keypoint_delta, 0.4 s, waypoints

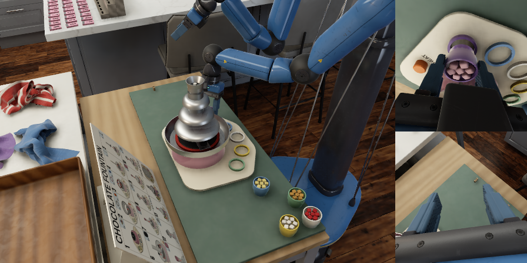R -89 502 1192, -69 70 18, 25 0 97, 68. L 16 752 1015, -10 98 -18, 88 0 -48, 51. Base. Camera 835, -2 64 76, 100 3 0

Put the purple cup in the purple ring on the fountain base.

R500500500 L501517500491500504508499495 B500500500
